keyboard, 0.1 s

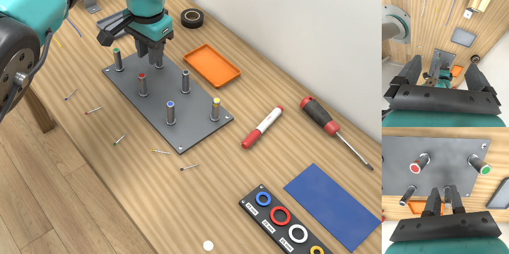R -76 575 626, 0 100 0, -78 1 63, 24. L -240 349 739, -1 100 0, 68 0 74, 94. Camera 645, 2 81 59, 100 -2 0

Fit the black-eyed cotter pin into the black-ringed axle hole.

R> a2 r6 s7
